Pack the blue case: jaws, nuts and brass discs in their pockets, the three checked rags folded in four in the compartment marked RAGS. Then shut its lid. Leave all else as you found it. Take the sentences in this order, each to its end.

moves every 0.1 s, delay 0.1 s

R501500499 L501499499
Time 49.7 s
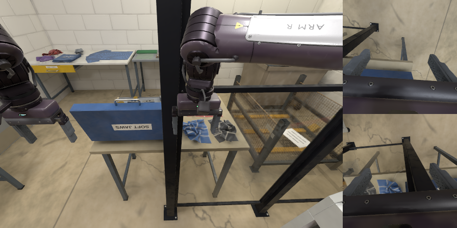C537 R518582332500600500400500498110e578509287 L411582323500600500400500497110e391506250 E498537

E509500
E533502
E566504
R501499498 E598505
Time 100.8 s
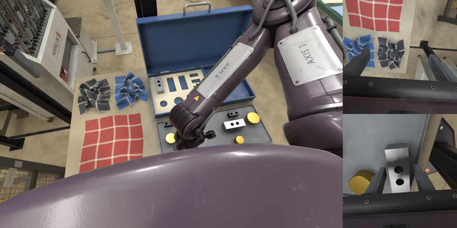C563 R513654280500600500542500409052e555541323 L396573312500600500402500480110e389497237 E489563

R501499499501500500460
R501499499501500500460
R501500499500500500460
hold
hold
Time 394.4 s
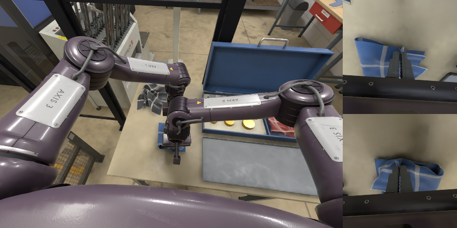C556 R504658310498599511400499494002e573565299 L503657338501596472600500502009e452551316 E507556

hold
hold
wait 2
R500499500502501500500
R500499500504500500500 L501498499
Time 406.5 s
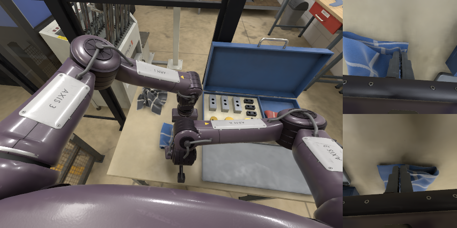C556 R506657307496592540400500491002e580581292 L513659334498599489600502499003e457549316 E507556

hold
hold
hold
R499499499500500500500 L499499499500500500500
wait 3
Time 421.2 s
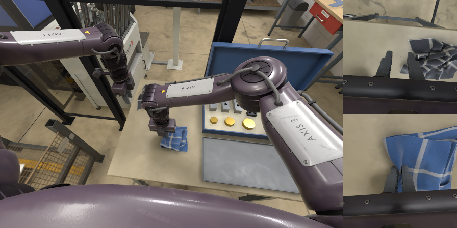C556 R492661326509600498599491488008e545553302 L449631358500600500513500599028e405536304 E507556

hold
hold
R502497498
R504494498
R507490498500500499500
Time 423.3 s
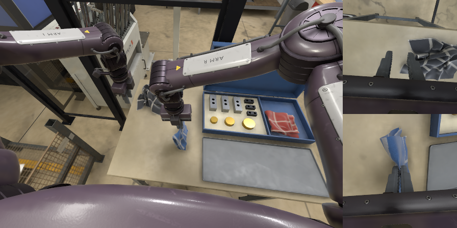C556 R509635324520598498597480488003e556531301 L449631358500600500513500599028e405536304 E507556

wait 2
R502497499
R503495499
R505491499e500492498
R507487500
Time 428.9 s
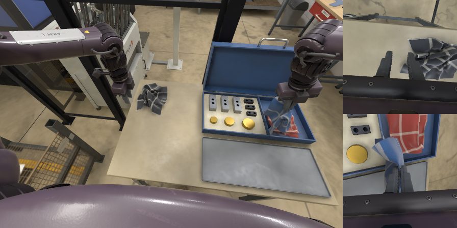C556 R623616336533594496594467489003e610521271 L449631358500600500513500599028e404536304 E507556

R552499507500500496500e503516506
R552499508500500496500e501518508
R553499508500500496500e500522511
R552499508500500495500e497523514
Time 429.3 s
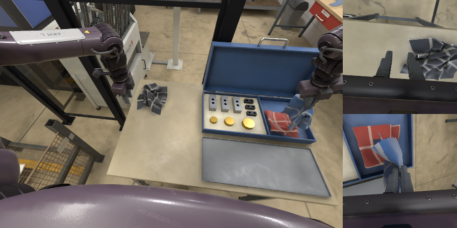C556 R646616339538592495592462489003e611529273 L448631358500600500513500599028e404536304 E507556

R552499507500500495500e492523518
R551501506500500495500e488527521
R547505504500500494500e485532523
R542510500500500493500e482537524
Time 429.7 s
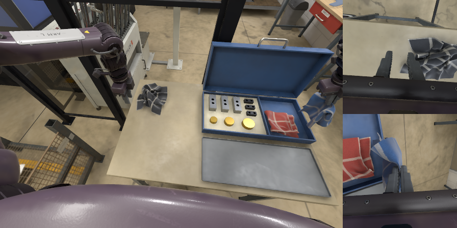C556 R670618342544589494589455489003e608540280 L448631358500600500513500599028e404536304 E507556

R534517498500500493500e478541524
R523523498500500494500e474543521
R504524501500499496500e482531512
R486524502e497512501
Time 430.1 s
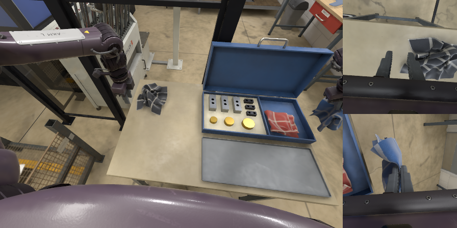C556 R681627342551586493585448489003e600555287 L448631358500600500513500599028e403536303 E507556

R476522500e507500494
R471517500501500501500
R470514500501500502500
R470513500500500502500
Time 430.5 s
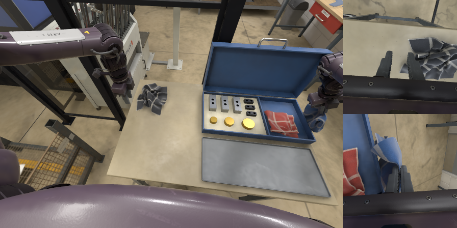C556 R670636344550586494585449489003e605552283 L448631358500600500513500599028e404536304 E507556

R470511501e499505500
R470509502500500501500e499506499
R471506501500500502500
R471502501
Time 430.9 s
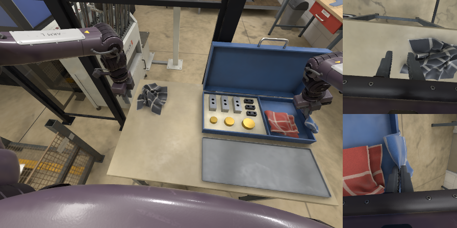C556 R658641345549587494586451489003e607553282 L448631358500600500513500599028e404536304 E507556

R471501501
R472502502500500501500
R474505502500500502500
R477507501500500503500
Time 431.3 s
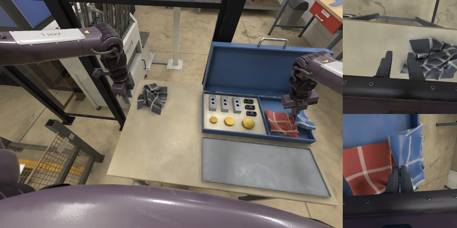C556 R646642347547588494587453489003e607552282 L448631358500600500513500599028e404536304 E507556

R480508500
R483508500501500502500e493502507
R487506500501500502500
R490504500500500502500
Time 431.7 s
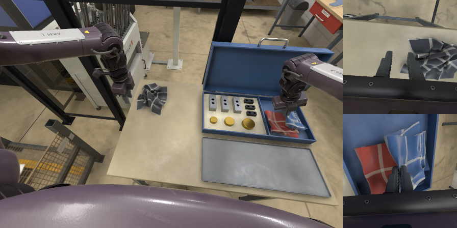C556 R639646347544590495589456489003e605552283 L448630358500600500513500599028e404536304 E507556

R492503499
R495501499
R497500499501500500500
hold
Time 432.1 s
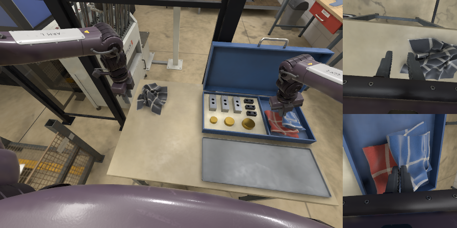C556 R636647347543590495589457489003e605553284 L448630358500600500513500599028e404536304 E507556

hold
hold
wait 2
R498498498
hold
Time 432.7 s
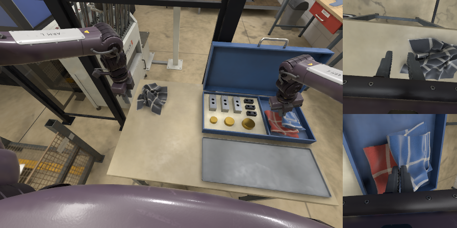C556 R636647347543590495589457489003e605553284 L448630358500600500513500599028e404536304 E507556

hold
hold
R499501498
R498503498500500501500
R497505499
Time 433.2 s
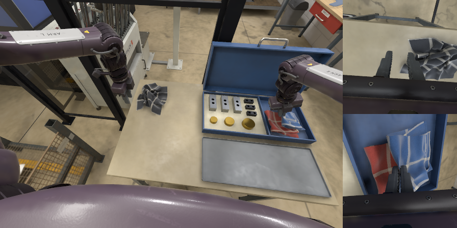C556 R636648347542590495590457489003e605553284 L448630358500600500513500599028e404536304 E507556

R496508499500500501500
R495510499500500502500
R495510499
R496508499501500501500
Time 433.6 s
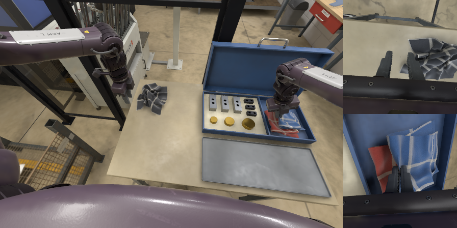C556 R634652348540591495591459489003e604556285 L448630358500600500513500599028e404536304 E507556

R497507498500500502500
R498505498
R498502499
hold
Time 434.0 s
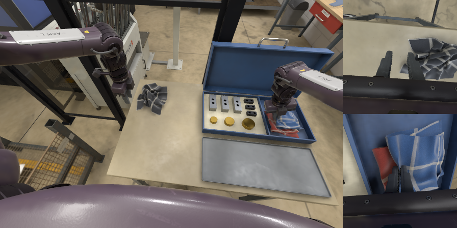C556 R633655348539592495591461489003e603557285 L448630358500600500513500599028e404536304 E507556

R499499498
hold
hold
R499499498501500500521
hold
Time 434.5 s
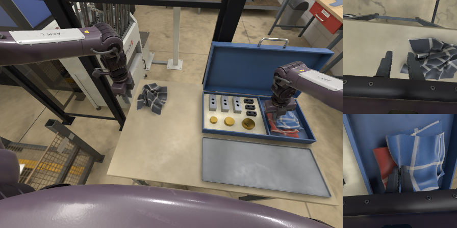C556 R633655348539592495591461488003e604557285 L448630358500600500513500599028e404536304 E507556

hold
R500499499
hold
hold
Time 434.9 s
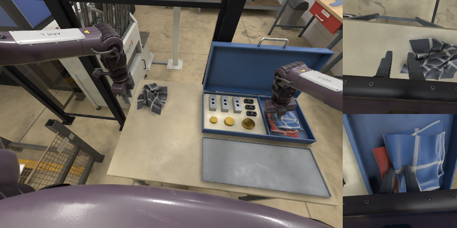C556 R633655348539592495591461488024e604557285 L448630358500600500513500599028e404536304 E507556

R499499498
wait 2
R498499498500500501500
R496498499500500503500
R493497499500500505500
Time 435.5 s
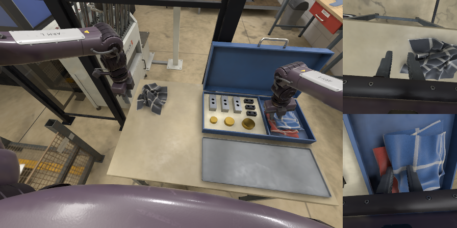C556 R633655348537593495592463488024e604557284 L448630358500600500513500599028e404536304 E507556

R491496500501500507500
R488493500501500509500
R487488500501500511503
R489482499501500511500
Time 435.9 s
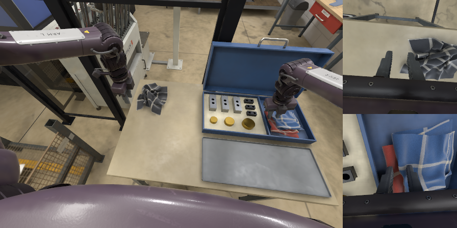C556 R628652349524597497596476488024e606555283 L448630358500600500513500599028e404536304 E507556

R492477498501500509506
R496475496501500508500
R499475494501500508506e506487495
R502477493501500507500e504485495
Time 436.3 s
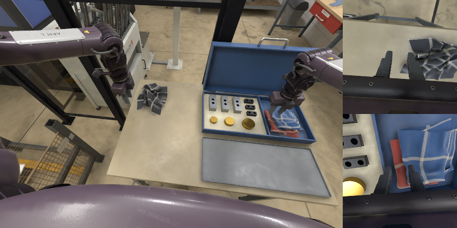C556 R626642348511599498599489488031e611550278 L448631358500600500513500599028e404536304 E507556

R502481494501500505500e502486497
R501487495500500503500
R500491496500500502500
R500495497500500501504
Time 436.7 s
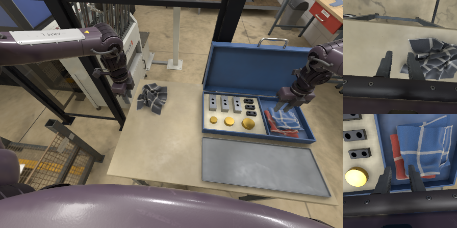C556 R627636346505600499599495488031e613545276 L448631358500600500513500599028e404536304 E507556

hold
R499500499500500500497
hold
hold
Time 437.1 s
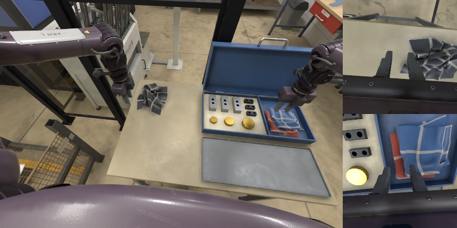C556 R627636346505600499599495488035e612545276 L448631358500600500513500599028e404536304 E507556

R499498498500500500507
hold
hold
hold
B502504500
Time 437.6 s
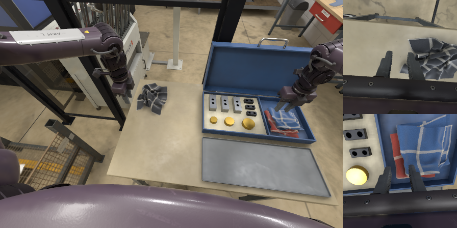C556 R627636346505600499599495488032e613545276 L448631358500600500513500599028e404536304 E507556

B506515499
B512528499
B514535499
B513531499
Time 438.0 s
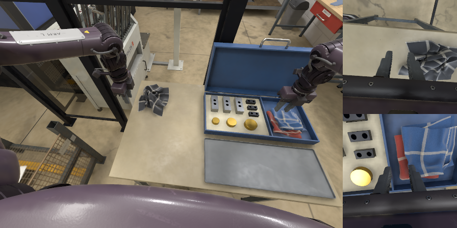C556 R626636347504600499599496488032e608545279 L447630359499600501513499599028e400536306 E507556

R498499499 B508518500
hold
hold
hold
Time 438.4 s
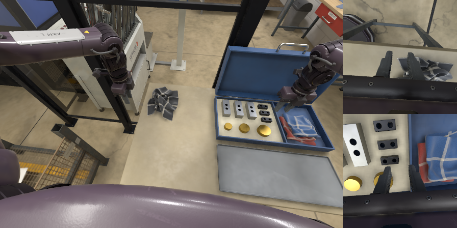C556 R628635345505600499599495488032e615545274 L450631357500600500513500599028e406536302 E507556

hold
hold
hold
hold
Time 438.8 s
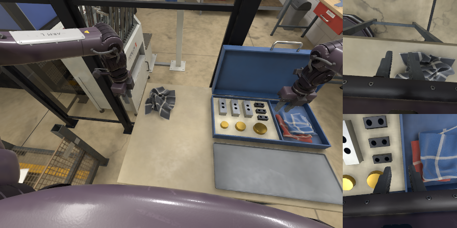C556 R627636346505600499599495488032e612545277 L448631359500600500513500599028e403536304 E507556

hold
hold
R499499498
R494499499500502500500 L500500499
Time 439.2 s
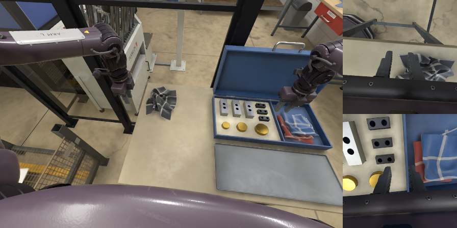C556 R627636346505600499599495488032e612545276 L448630358500600500513500599028e404536304 E507556

R488498499500504500500 L500502500
R480497497500507500500 L502503500500499500500
R474496496501510500500 L504502499500498500500
R467495496501513501500e498496502 L506503499
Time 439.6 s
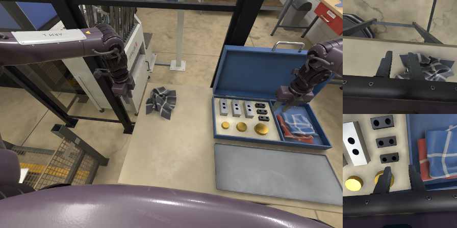C556 R621635346504600499598495480032e614545275 L450631359500600500511500599028e405537304 E507556

R461495496500516501500e495492505 L507504500500498500500
R458495496500517501500e494492506 L507505500
R457495496501517501503e494493506 L506505500500498500500
R457494496501517501500e492492508 L507504501500498500500
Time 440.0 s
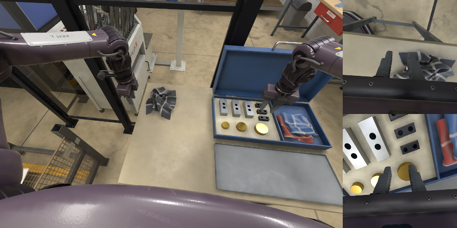C556 R604633345503600499590497457032e613541275 L453634359500600500509500600028e408538306 E507556

R457494496500517501500e490492510 L507504500500498500500
R458495496500517501500e489494511 L507505500500498500500
R458496496501517501503e490497510 L507505500501498499503
R458495496501517501495e488497512 L507505500501498499500
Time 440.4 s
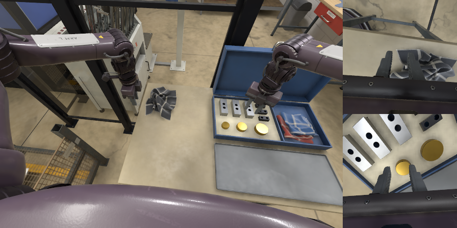C556 R585631343502600499576498435035e609538278 L456636360500600500506500600028e410539308 E507556

R457495496500517501500e485495514 L507506500500498500500
R456497498500517502500e483499516 L507507500500497500500
R455500500500517502504e481502517 L507508500500498500503
R454504503500516502500e475499520 L507508501500498500496
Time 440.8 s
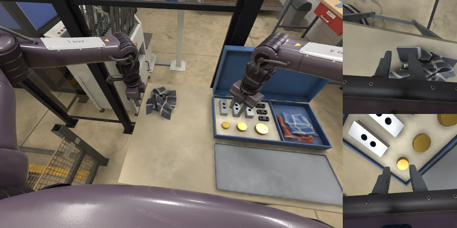C556 R566630343500600500556500417033e603537284 L459639360500600500502500600031e413541310 E507556

R452506505500516502500e473503521 L508509500500498500500
R451506506500517503500e472510521 L507510500500498500500
R451508505499517503500e470511520 L507510501500498500505
R452508505500516503500 L507511500
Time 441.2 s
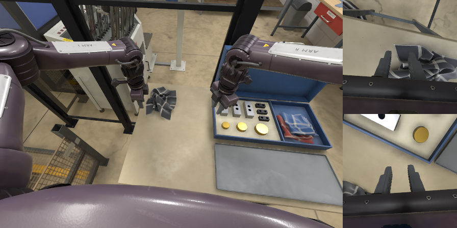C556 R545633345496600500534501406029e591540293 L463644361500600500499500600026e417544311 E507556

R453506506500516503503 L506511500501498500500
R457506505500515503500 L506510500
R462506504500513502500 L506509500500499500500
R469504503500511502500 L505506500500499500500
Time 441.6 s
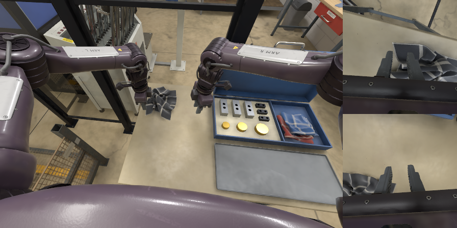C556 R525637348492600500511501401030e579545299 L466649362500600500497500600026e420547312 E507556

R475503502500509502494 L504505499500499500500
R483502502500506501500 L503503499
R490501500500503501500 L502502499
R495500499500502501504
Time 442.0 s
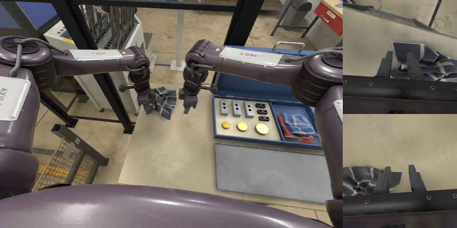C556 R515638350491600501499501400032e573547301 L467651362500600500496500600026e421548313 E507556

hold
R501499499
hold
hold
hold
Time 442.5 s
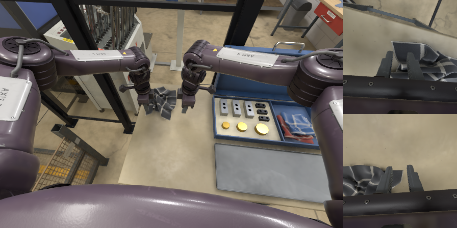C556 R514638350490599501498501400026e573548301 L467651362500600500496500600026e421549313 E507556

hold
hold
R501500499
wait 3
L500501499500499500500
L500504499
L500507499500498500500
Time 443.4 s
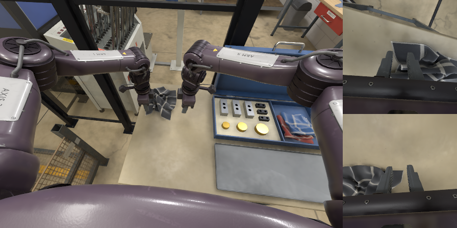C556 R514638350490599501498501400026e573548301 L467652362500600500495500600026e422549313 E507556

R501499499 L500510499500497500500
L500512499501497500500
L500513499501497500500
L500512499500497500500
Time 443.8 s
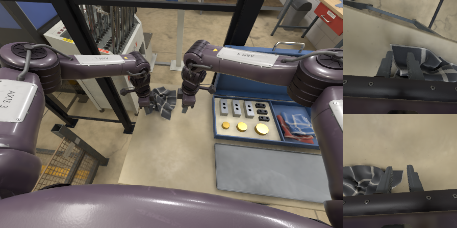C556 R514638350490599501498501400026e573548301 L467658362500600500490500600026e422553313 E507556

L500509499500498500500
L500505499
L500503498500499500500
L500501499
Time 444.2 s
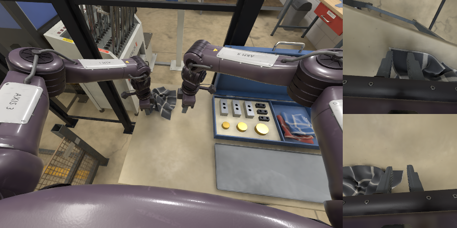C556 R514638350490599501498501400026e573548301 L467661362500600500488500599026e423555313 E507556

hold
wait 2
L500500498
L500501498
hold
